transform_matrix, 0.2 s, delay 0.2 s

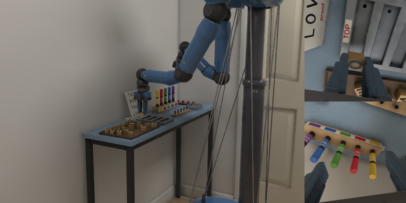R 372 -357 224, 29 -14 -95, -13 97 -19, 94. L 516 -49 63, 0 0 -100, -96 28 0, 25. Base. Camera -67 2035 531, 24 -95 -18, -97 -24 0
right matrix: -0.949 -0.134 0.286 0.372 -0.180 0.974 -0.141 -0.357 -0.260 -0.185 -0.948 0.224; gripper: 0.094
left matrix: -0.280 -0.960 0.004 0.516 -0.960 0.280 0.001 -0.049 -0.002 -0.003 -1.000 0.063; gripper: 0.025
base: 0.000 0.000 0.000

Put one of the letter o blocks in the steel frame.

right matrix: -0.949 -0.134 0.287 0.372 -0.180 0.974 -0.141 -0.357 -0.260 -0.185 -0.948 0.224
left matrix: -0.281 -0.960 0.004 0.516 -0.960 0.281 0.001 -0.047 -0.002 -0.003 -1.000 0.039; gripper: 0.000
